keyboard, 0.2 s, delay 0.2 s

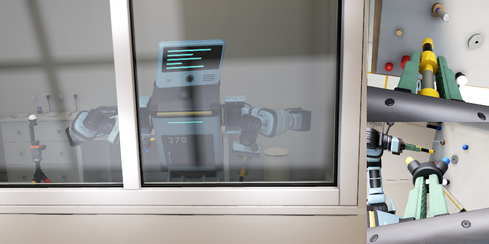R -192 347 1563, 90 44 -9, -43 81 -39, 6. L 227 502 1583, -15 99 7, -99 -16 3, 22. Base. Camera 643, -1 17 98, 100 4 0

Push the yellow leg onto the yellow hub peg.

R> x6 L> a30 r18 s8 i3 q3 j6 x22
